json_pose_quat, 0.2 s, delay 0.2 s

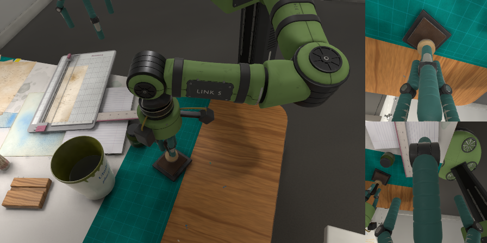R 463 93 1010, 0 0 -100, 0 -100 0, 102. L 428 372 828, -1 0 -100, 0 -100 0, 21. Camera 498 714 1370, -19 -58 -80, -89 45 -11
{"right": {"position": [0.463, 0.093, 1.010], "rotation": [0.000, -1.000, 0.000, 0.000], "gripper": 0.102}, "left": {"position": [0.428, 0.372, 0.828], "rotation": [0.001, -1.000, -0.001, 0.003], "gripper": 0.021}}

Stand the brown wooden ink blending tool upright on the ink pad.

{"right": {"position": [0.462, 0.093, 1.011]}, "left": {"position": [0.432, 0.370, 0.817], "rotation": [0.001, -1.000, 0.000, 0.000], "gripper": 0.016}}
